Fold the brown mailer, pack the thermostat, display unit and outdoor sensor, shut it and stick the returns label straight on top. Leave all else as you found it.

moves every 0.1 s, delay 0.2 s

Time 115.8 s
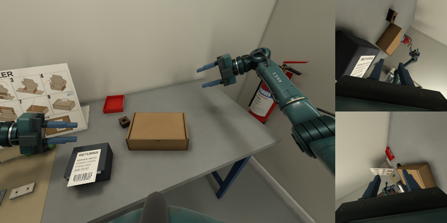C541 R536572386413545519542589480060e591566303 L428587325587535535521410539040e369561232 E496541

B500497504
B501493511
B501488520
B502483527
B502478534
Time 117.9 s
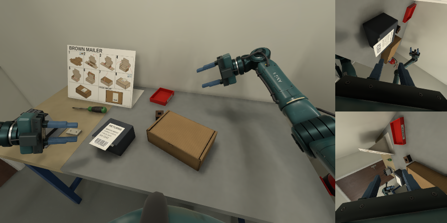C541 R535572386413545519542589480060e591566301 L428587325587536535521410538040e368561234 E496541

B501490516
B500495508
hold
hold
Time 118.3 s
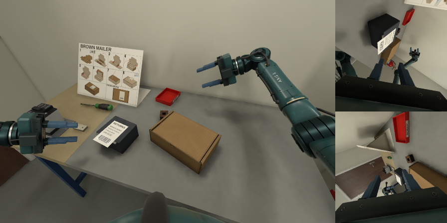C541 R535572386413545519542589480060e591566302 L428587325587536535521410538040e369561232 E496541

R500500500
hold
hold
hold
L502511501
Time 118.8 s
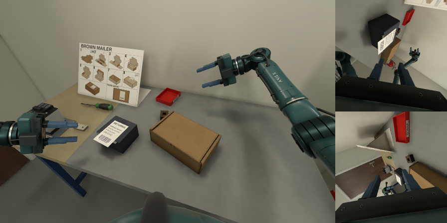C541 R536572386413545519542589480060e591566303 L428587325587536535521410538040e369561232 E496541

L505523503500499500500
L513533507
L520536510
L525528511
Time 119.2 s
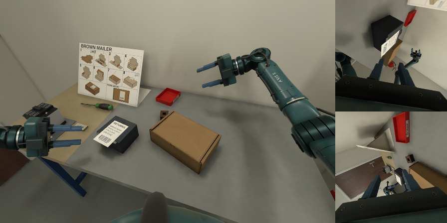C541 R536572386413545519542589480060e591566303 L429594326587536535521410539040e370564232 E496541

L523516510
L517508507
L511505505
L506502502
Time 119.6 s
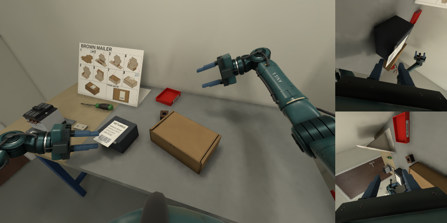C541 R536572386413545519542589480060e591566303 L439604330587535535521410538040e375575237 E496541

hold
L500500500
L499500500500499500460
L500500500
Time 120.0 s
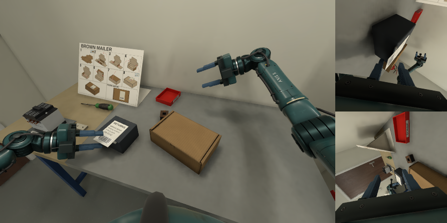C541 R536572386413545519542589480060e591566303 L441605331586536535521410539040e376576239 E496541

L500500500500500500500
hold
hold
hold
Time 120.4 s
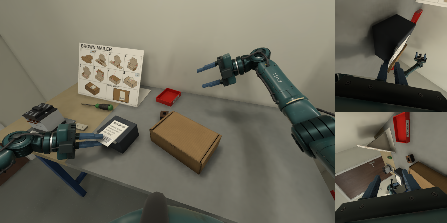C541 R536572386413545519542589480060e591566303 L441605331586536536521410539018e376576239 E496541

hold
hold
hold
hold
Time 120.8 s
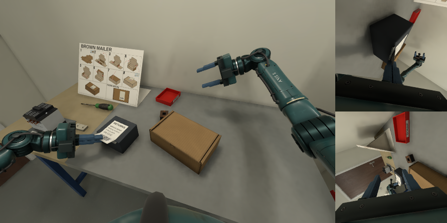C541 R536572386413545519542589480060e591566303 L441604332587534536520410538000e376576239 E496541

L499499497
L498492495
L496480492
L494470491
L492461486
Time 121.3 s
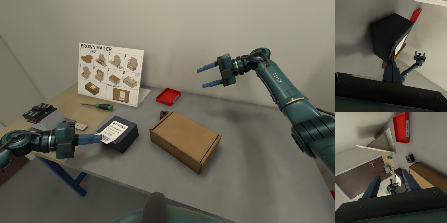C541 R536572386413545519542589479060e591566302 L441602331587535536521410538000e375575238 E496541

L494455483
L511459486498502501500
L531469493496503502500
L545483502495503503500
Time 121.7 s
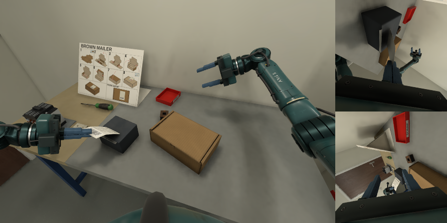C541 R536572386413545519542589480060e591566303 L438587325586536536521410539000e370562233 E496541

L552494507495504503500
L555499509495504503500
L555500510495504503500
L555500510495503503500
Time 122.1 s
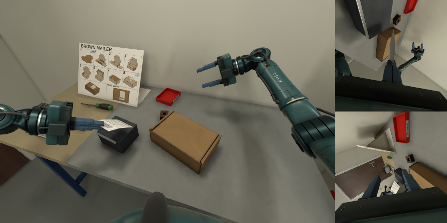C541 R536572386413545519542589480060e591566303 L455579325586541529527414543000e372565243 E496541

L555501510495503503500
L555501509495503504500
L555500509495504504500
L554500509495504503500
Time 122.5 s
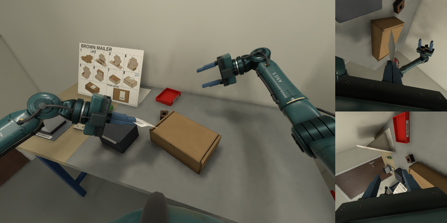C541 R536572386413546519542588480060e591566303 L478579329585547521533419548000e383573263 E496541

L554500510495503503500
L554500510495503503500
L552500509496503504500
L542500507497503503500
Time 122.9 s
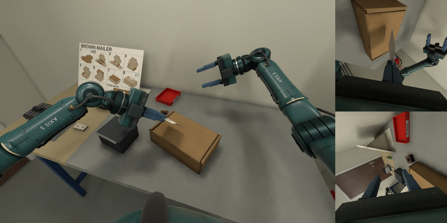C541 R536572386413546519542588480060e591566303 L502579333584553513540424552000e400574282 E496541

L529500505497502502500
L514500503
hold
hold
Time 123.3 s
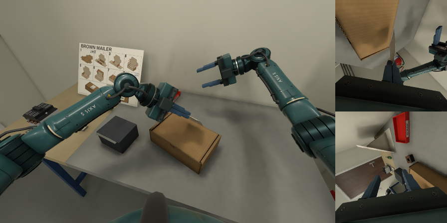C541 R536572386413545519542589480060e591566303 L520579336582557506546429554000e415572294 E496541

hold
hold
L500505499
L500511499
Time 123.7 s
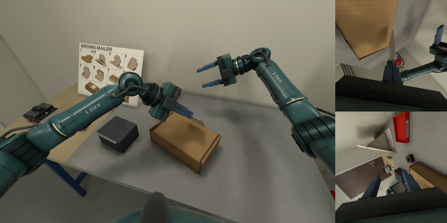C541 R536572386413545519542589480060e591566303 L521579337582558506546430554000e417572294 E496541

L499517498
L498521497
L496522495
L495522495
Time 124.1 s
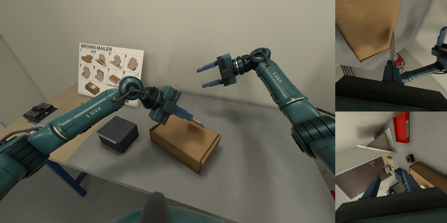C541 R536572386413545519542589480060e591566303 L521583336582557506546429554000e416574293 E496541

L494522494
L494521492
L494520492
L494520492
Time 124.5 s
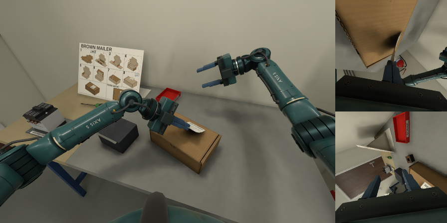C541 R536572386413545519542589480060e591566303 L519592334582557506546430554000e414579289 E496541

L495517495
L497511497500500500510
L499506498
hold
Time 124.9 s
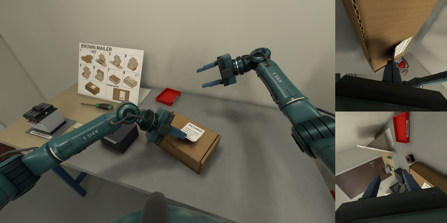C541 R536572386413545519542589480060e591566303 L516600331582557506545429554000e411582285 E496541

L500500500
hold
hold
L494495500
L490490499499500502540
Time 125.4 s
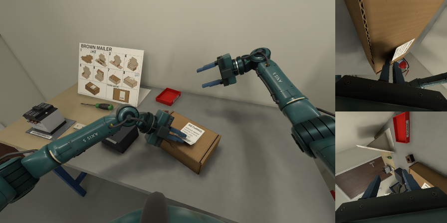C541 R536572386413545519542589480060e591566303 L516602331582557506546429554010e411583284 E496541

L495483500493498511500
L506480500486497521500
L517483504481496529500
L522490508480496531500
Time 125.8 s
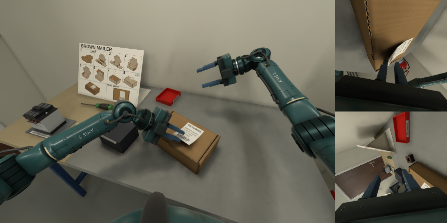C541 R536572386413545519542589480060e591566303 L514599330580560505547432556019e410579287 E496541

L521500514483496527500
L518509517487497521500
L516514519488497518500
L512517515491498514500
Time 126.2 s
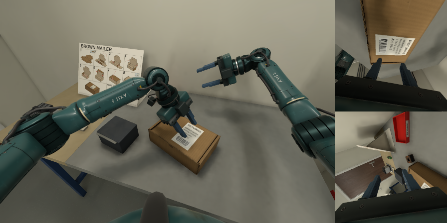C541 R536572386413545519542589480060e591566303 L522594334547587487564476573050e432562303 E496541

L507522509495499509500
L502523504498499504500
L500520502499499502500
L500514501500500500500
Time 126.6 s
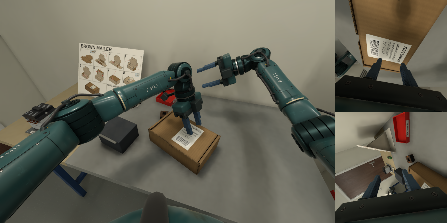C541 R535572386413545519542589480060e591566303 L527601339529593476565500576050e453556304 E496541

L500507500502500498500
L500501500502500498500
L500493500500500500500
L497489496498500501500
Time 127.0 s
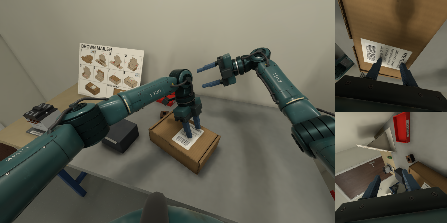C541 R536571386413545519542589480060e591566303 L527605340528593476564501577050e455558304 E496541

L492493489498500502500
L489504488498500502500
L494512493
L499512498500500499500
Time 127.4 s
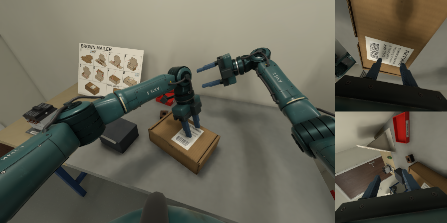C541 R536572386413545519542589480060e591566303 L526603338528593475564501577050e452557304 E496541

L500506500503500497500
L500501500
L500492500500500500500
L497489496498500502500
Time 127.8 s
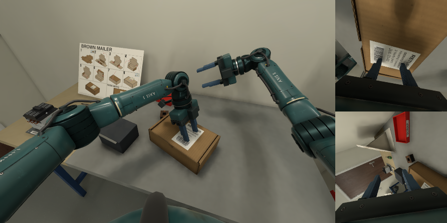C541 R536571386413545519542589480060e591566303 L524606336529593476564499577050e448559304 E496541

L492493489498500502500
L490503489498500502500
L494512494
L499512498500500499500
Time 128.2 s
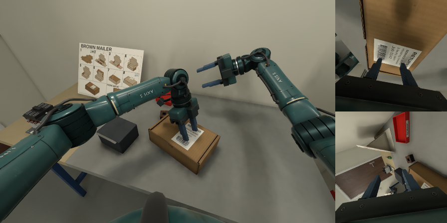C541 R536572386413545519542589480060e591566303 L523603335528593476564501577050e446558304 E496541

L500506500503500497500
L500500500
L500491500500500500500
L497477500499500501510
